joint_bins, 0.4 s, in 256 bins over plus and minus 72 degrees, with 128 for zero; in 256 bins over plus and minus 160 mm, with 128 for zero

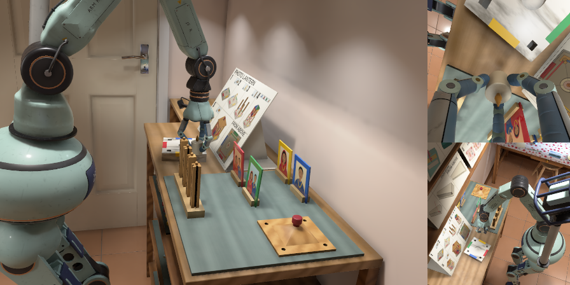R joints -10 26 121 -4 26 15, 394 67 84, 1 -1 -100, 100 -3 1, 32, tips 0 -24 146, 20 12 146, -21 12 146. Torso joints 290. Base. Camera 127 -1054 533, 26 90 -35, 97 -25 6

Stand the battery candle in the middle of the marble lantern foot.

107 132 123 123 130 153 31 128 128 128 128 128 128 128 128 128 128 128 128 128
